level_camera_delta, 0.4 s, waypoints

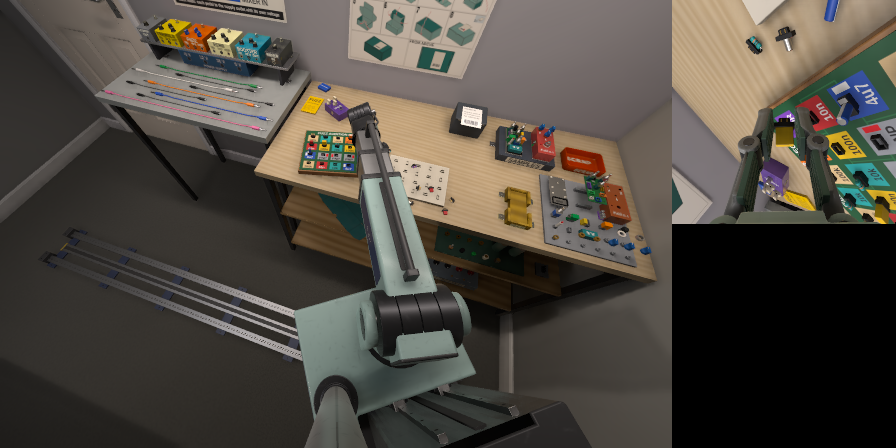R 137 708 774, 26 85 46, -67 51 -55, 20. Base. Camera 790, 0 87 49, 100 0 0

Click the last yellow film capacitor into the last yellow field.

R459499501512534534480 B500500500
